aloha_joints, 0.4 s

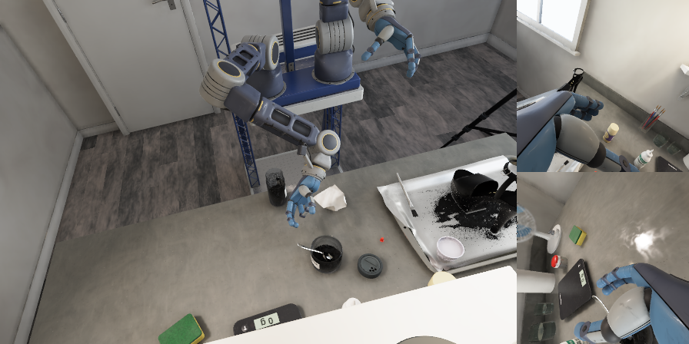R joints 31 70 58 108 39 -88 76, 820 -166 148, 99 -15 1, -10 -72 -69, 52, tips 12 7 104, 20 72 106, 5 71 105, -8 34 56. L joints -7 -8 -3 128 20 -8 63, 683 82 448, 70 -61 -38, -61 -78 13, 81, tips 13 10 103, 18 -89 104, 3 -89 105, -11 -90 102. Torso joints 658. Camera 1288 -267 853, -68 2 -73, 19 97 -15
[-0.122, -0.142, -0.052, 2.235, 0.347, -0.142, 1.107, 1.00, 0.013, 0.010, 0.103, 0.018, -0.089, 0.104, 0.003, -0.089, 0.105, -0.011, -0.090, 0.102, 0.539, 1.229, 1.015, 1.891, 0.689, -1.535, 1.319, 0.64, 0.012, 0.007, 0.104, 0.020, 0.072, 0.106, 0.005, 0.071, 0.105, -0.008, 0.034, 0.056, 0.658]

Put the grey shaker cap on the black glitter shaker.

[-0.123, -0.143, -0.052, 2.235, 0.347, -0.142, 1.108, 1.00, 0.013, 0.010, 0.103, 0.018, -0.089, 0.104, 0.003, -0.089, 0.105, -0.011, -0.090, 0.102, 0.540, 1.228, 1.016, 1.892, 0.689, -1.535, 1.319, 1.00, 0.012, -0.010, 0.103, 0.018, 0.089, 0.104, 0.003, 0.090, 0.106, -0.010, 0.089, 0.102, 0.658]
